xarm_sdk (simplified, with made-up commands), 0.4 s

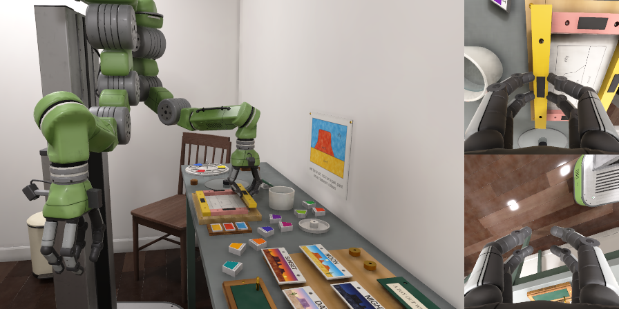R 116 -596 96, 0 0 -100, 18 98 0, 30, tips 18 -23 147, 18 22 146, -18 23 147, -18 -23 147. L 445 -61 52, 0 0 -100, -99 -17 0, 16, tips 18 15 145, 18 -18 145, -18 -17 146, -18 15 144. Base. Camera 381 -1184 413, 2 98 -20, 100 -2 1
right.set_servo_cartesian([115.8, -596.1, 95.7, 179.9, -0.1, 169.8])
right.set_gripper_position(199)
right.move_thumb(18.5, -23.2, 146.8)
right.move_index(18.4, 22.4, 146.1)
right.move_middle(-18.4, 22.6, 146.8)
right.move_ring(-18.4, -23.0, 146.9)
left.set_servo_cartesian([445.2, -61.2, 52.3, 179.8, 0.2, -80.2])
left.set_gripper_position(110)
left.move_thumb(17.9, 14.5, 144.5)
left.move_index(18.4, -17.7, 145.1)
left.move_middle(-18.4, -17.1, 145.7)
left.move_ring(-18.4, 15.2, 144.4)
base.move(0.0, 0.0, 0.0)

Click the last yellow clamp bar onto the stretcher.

right.set_servo_cartesian([115.7, -596.1, 95.7, 179.9, -0.1, 169.8])
right.set_gripper_position(198)
right.move_index(18.4, 22.3, 146.2)
right.move_middle(-18.4, 22.2, 146.1)
right.move_ring(-18.4, -22.6, 146.2)
left.set_servo_cartesian([444.6, -61.1, 34.8, 179.8, 0.2, -80.4])
left.set_gripper_position(9)
left.move_thumb(17.8, -26.7, 114.4)
left.move_index(18.4, 38.3, 93.8)
left.move_middle(-18.4, 39.8, 91.4)
left.move_ring(-18.4, -38.7, 96.4)
